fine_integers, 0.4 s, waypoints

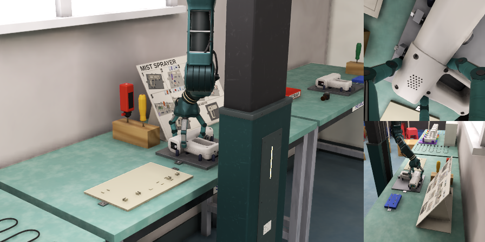R 257 -158 54, 1 0 -100, -100 1 -1, 89, tips 0 -53 152, 45 26 152, -47 27 152. Base. Camera -803 1207 674, 59 -75 -30, -78 -62 0
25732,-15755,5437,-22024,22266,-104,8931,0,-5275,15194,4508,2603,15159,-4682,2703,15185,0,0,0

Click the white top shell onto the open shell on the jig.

25722,-15739,5472,-22069,22258,-69,9570,0,-5668,15195,4797,2812,15182,-4935,2892,15209,-5,0,0
